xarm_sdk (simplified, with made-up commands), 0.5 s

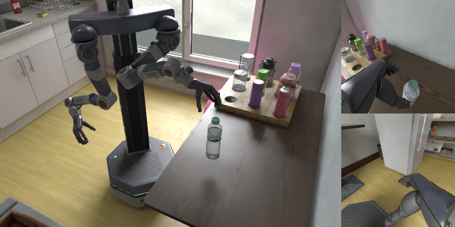R 62 -302 607, 27 54 -80, 89 -45 0, 96, tips 15 -12 123, 21 106 124, 4 106 125, -13 107 122, -28 104 102. L 531 264 1007, 58 11 -81, 17 -99 -1, 85, tips 15 3 125, 21 -97 126, 4 -97 125, -13 -98 122, -27 -96 106. Base. Camera 1432 -163 1692, -78 22 -59, 29 96 -3
right.set_servo_cartesian([61.9, -301.5, 607.4, -179.9, -37.3, 63.1])
right.set_gripper_position(850)
right.move_thumb(14.9, -12.1, 123.1)
right.move_index(21.1, 105.7, 124.2)
right.move_middle(3.9, 106.3, 125.3)
right.move_ring(-12.5, 106.7, 121.6)
right.move_little(-28.1, 104.4, 102.2)
left.set_servo_cartesian([530.9, 264.0, 1006.8, -179.6, -35.9, 9.7])
left.set_gripper_position(753)
left.move_thumb(14.9, 3.3, 124.6)
left.move_index(20.6, -96.8, 125.5)
left.move_middle(3.7, -96.7, 125.1)
left.move_ring(-12.8, -98.1, 121.7)
left.move_little(-27.5, -96.4, 106.4)
base.move(0.0, 0.0, 0.0)

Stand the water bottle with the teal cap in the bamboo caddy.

right.set_servo_cartesian([61.9, -301.5, 607.3, -179.9, -37.2, 63.1])
left.set_servo_cartesian([539.5, 265.9, 980.0, -179.6, -35.9, 9.4])
left.set_gripper_position(758)
left.move_thumb(14.9, 3.1, 124.5)
left.move_index(20.5, -96.9, 125.5)
left.move_middle(3.8, -96.9, 125.1)
left.move_ring(-12.9, -97.9, 121.7)
left.move_little(-27.8, -97.9, 105.6)
